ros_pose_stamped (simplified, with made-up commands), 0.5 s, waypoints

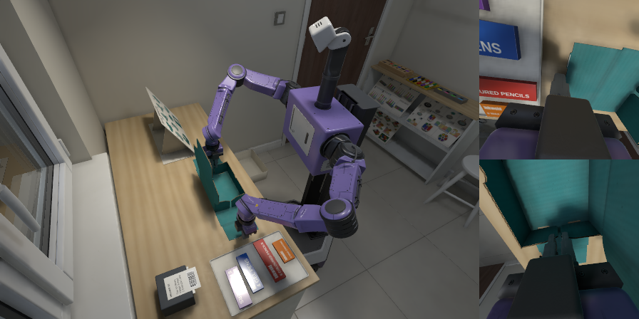R 503 -141 816, 1 0 -100, 99 14 1, 13. L 450 257 757, 0 0 -100, 13 -99 0, 0. Base. Camera 653 797 1746, -22 -70 -69, -96 28 2
right_pose: {position: {x: 0.5030, y: -0.1411, z: 0.8155}, orientation: {x: 0.656, y: 0.755, z: 0.005, w: 0.005}}
right_gripper: {position: 0.0130}
left_pose: {position: {x: 0.4497, y: 0.2569, z: 0.7569}, orientation: {x: -0.998, y: -0.066, z: -0.002, w: 0.000}}
left_gripper: {position: 0.0000}
base: {forward: 0.0000, left: 0.0000, turn_left: 0.000}

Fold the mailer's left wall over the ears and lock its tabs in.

right_pose: {position: {x: 0.5021, y: -0.1420, z: 0.8093}, orientation: {x: 0.656, y: 0.754, z: 0.002, w: 0.004}}
right_gripper: {position: 0.0140}
left_pose: {position: {x: 0.4507, y: 0.2505, z: 0.7505}, orientation: {x: -0.998, y: -0.066, z: -0.003, w: -0.001}}
